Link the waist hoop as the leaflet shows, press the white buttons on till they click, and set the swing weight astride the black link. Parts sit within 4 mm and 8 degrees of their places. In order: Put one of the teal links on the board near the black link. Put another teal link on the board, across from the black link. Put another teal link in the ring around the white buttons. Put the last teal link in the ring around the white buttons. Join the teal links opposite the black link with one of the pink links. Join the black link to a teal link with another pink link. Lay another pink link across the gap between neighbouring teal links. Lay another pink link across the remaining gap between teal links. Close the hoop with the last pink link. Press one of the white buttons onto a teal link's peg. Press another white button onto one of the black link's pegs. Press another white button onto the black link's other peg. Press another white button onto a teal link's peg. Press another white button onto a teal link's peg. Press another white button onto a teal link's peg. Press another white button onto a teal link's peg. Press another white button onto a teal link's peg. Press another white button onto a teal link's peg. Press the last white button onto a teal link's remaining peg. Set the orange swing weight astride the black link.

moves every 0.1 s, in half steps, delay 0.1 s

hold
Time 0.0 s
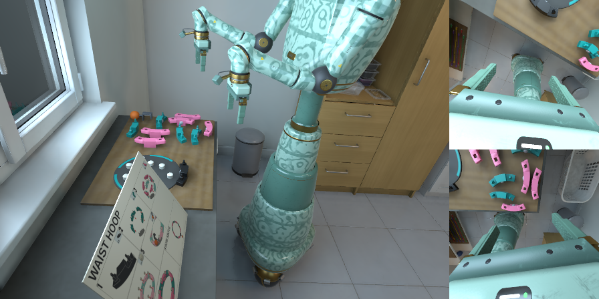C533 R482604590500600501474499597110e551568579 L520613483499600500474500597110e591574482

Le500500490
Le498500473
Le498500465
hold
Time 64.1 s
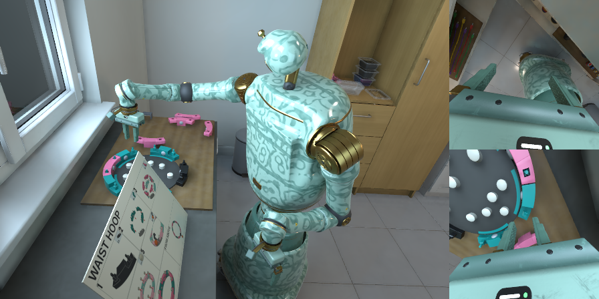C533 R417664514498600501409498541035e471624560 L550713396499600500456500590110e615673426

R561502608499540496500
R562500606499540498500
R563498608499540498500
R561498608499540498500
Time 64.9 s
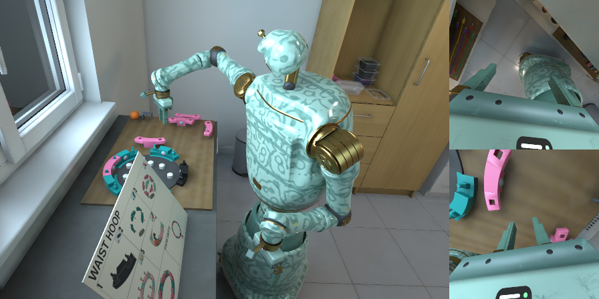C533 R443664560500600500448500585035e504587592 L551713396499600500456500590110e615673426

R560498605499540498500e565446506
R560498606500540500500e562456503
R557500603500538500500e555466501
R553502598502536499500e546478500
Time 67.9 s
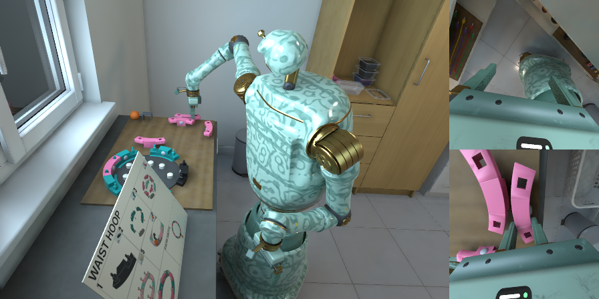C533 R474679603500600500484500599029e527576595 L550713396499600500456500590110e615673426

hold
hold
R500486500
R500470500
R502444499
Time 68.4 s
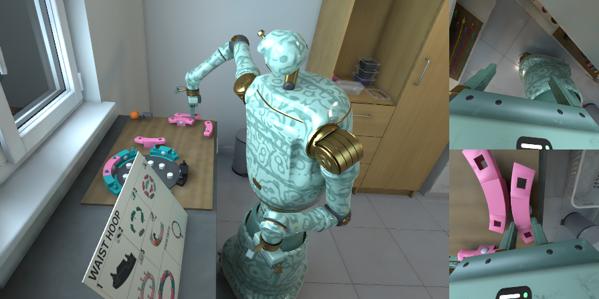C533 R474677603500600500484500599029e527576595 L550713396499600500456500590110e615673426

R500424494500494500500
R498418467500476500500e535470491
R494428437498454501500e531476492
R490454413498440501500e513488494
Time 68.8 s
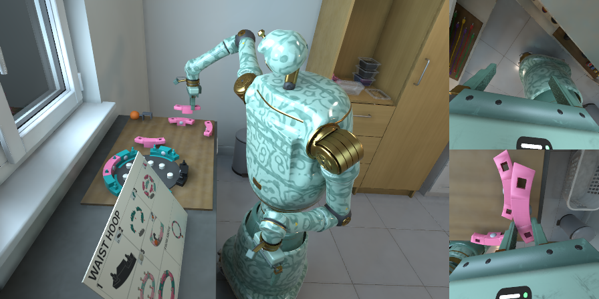C533 R473661598500600500472500596029e533569593 L550713396499600500456500590110e615673426

R490484398500436500500e494502500
R488498392500434500500
R490500392498432501500
R492500393498432501500
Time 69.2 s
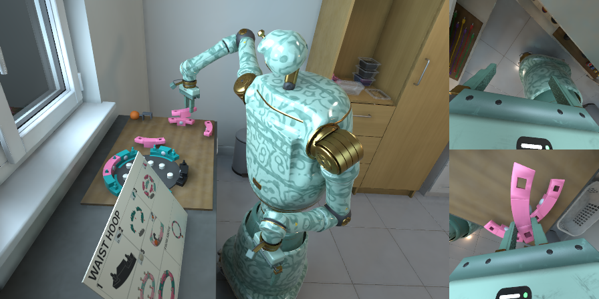C533 R471658576500600501430500571029e533568592 L550713396499600500456500590110e615673426

R491500396498434501500
R490500394498434501500e446538507
R490498392498432501500
R488498394500434500500
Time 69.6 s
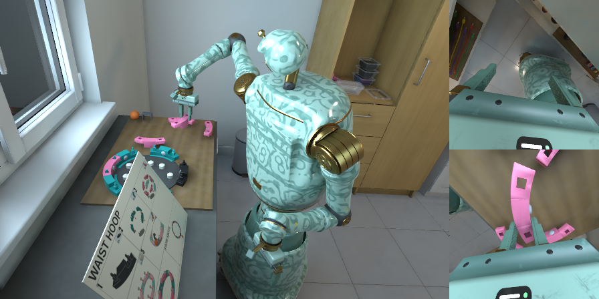C533 R468658553500600500404500528029e523574594 L550713396499600500456500590110e615673426

R488500394500436500500
R490500392498434501500
R490500394498434501500
R490500394498434501500
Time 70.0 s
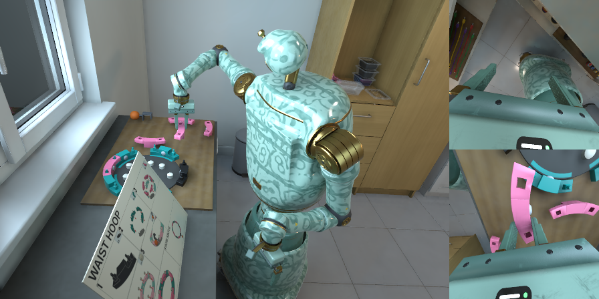C533 R466658530500600500402500478029e504589592 L550713396499600500456500590110e615673426

R488506399499436503500
R491526421501446502500
R495546447500460500500e462562456
R500542475498478501500e489532480
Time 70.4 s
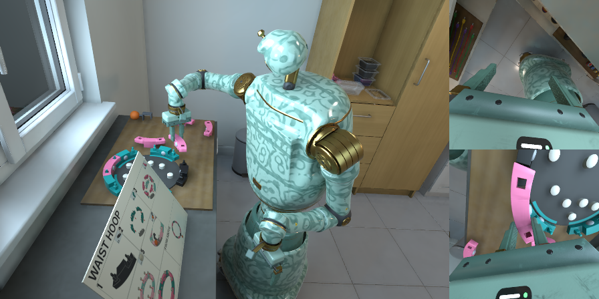C533 R463662511500600500421501439029e486616580 L550713396499600500456500590110e615673426

R501528491e501516496
R502518499
R501510502500500500500
R501504502
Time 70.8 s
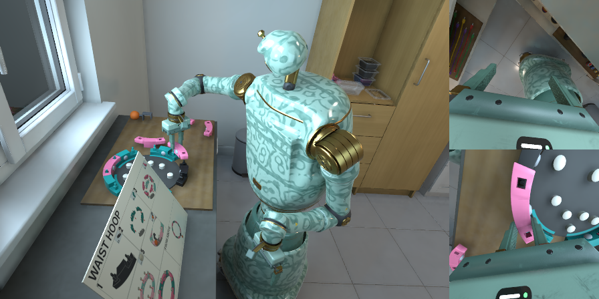C533 R463668509500600500425500434029e484621577 L550713396499600500456500590110e615673427

hold
hold
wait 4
R502504499
R502512499
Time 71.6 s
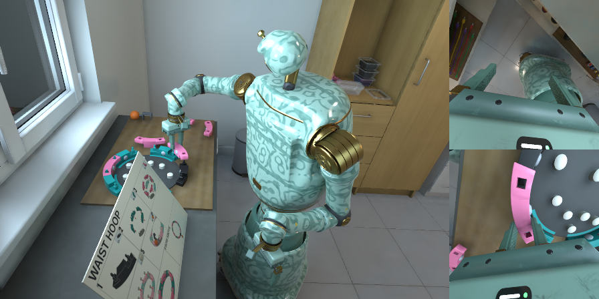C533 R463669509500600500425500433029e485621577 L550713396499600500456500590110e615673427

R502520499
R502526499502502499500
R502530499
R502530499
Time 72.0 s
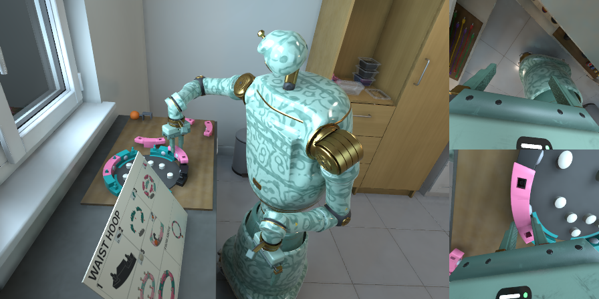C533 R464674509500600501425501434029e485623577 L550713396499600500456500590110e615673427

R502526499
R500518500
R500512500
R500506500
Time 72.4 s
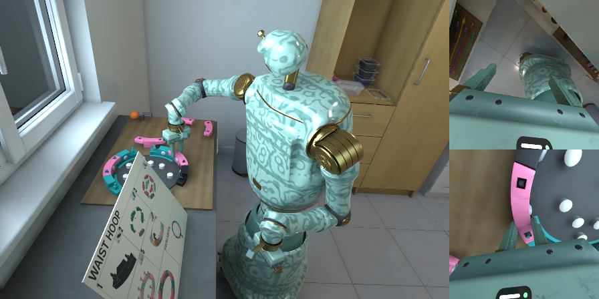C533 R464679509500600501425501434029e486625577 L550713396499600500456500590110e615673427

R502502499
hold
hold
R502504499500500500512
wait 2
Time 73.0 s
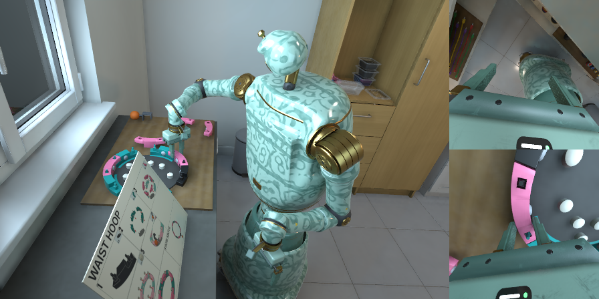C533 R464680509500600501425501434041e486626577 L551713396499600500456500590110e615673426

hold
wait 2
R500484500
R501468502500500500509
R501446504500498500500
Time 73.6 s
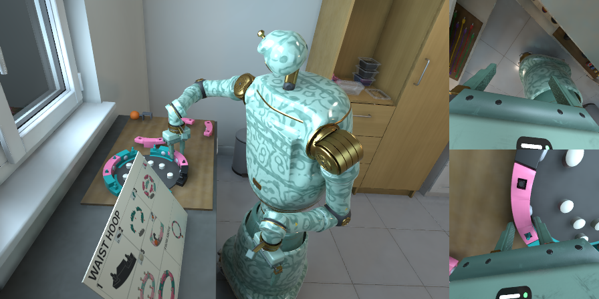C533 R464679509500600501425501434041e486625577 L550713396499600500456500590110e615673427

R501434515500494500500
R498442551500484500500
R498462589500474500500
R498480610500468500500
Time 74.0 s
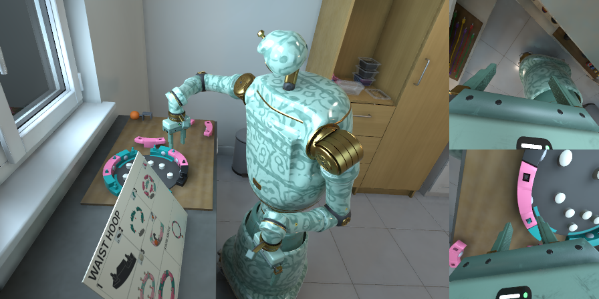C533 R464667514500600501429500430050e488616581 L550713396499600500456500590110e615673426

R496492615500466500500
R493498614500466500500e576372521
R493498618500466500500e573410512
R493498620500466500500e568440509
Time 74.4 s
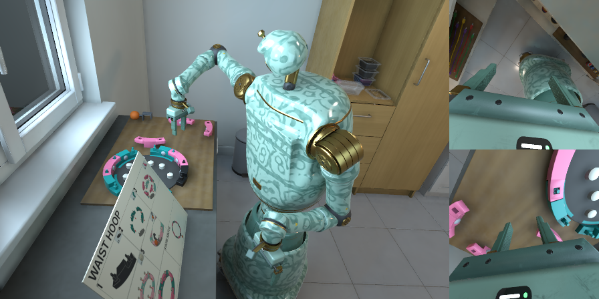C533 R463664538500600501448500415050e504585591 L550713396499600500456500590110e615673426

R495500620500466500500e561460507
R494500616500466500500e553476508
R494498616500466500500e542490507
R495498618500464500500e536498507
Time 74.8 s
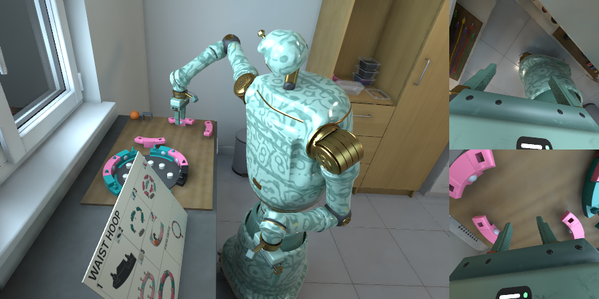C533 R461664564500600500470500405050e518576593 L550713396499600500456500590110e615673426

R496502609502466499500e525508506
R496510590502474499500
R497516566503482501500
R498518539501488502500
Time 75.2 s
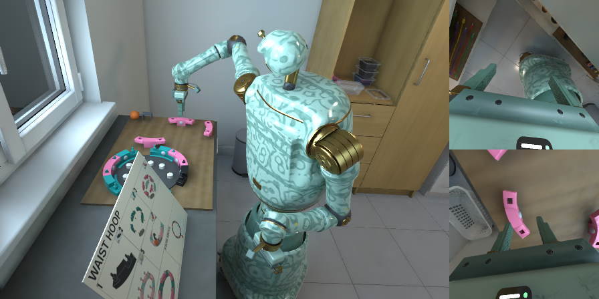C533 R461665587500600499493499400050e524577595 L551713396499600500456500590110e615673427

R499518515
R499514504502498499500
R500508500
hold
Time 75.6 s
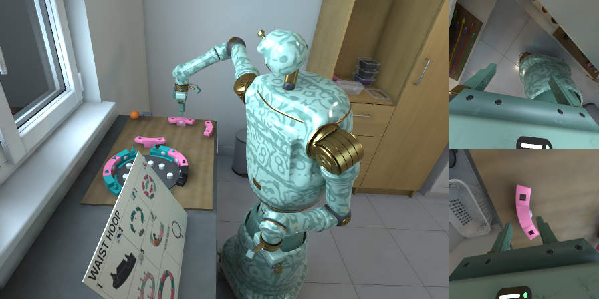C533 R460669593500600500499500400050e523579595 L550713396499600500456500590110e615673427

hold
hold
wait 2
R500508500
R500516500
